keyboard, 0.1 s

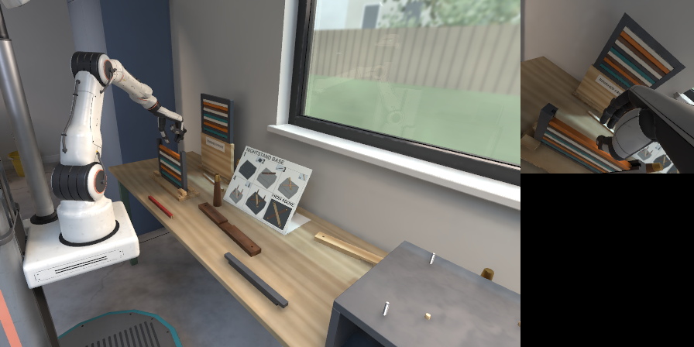R -442 437 1478, 4 100 4, 75 -6 65, 26, tips 21 43 176, 34 89 177, 9 90 177, -14 58 87, -31 56 78. Base. Camera 1461, 2 38 93, 100 -5 0

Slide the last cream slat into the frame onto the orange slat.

> d18 f2 w5 ring 0 0 2
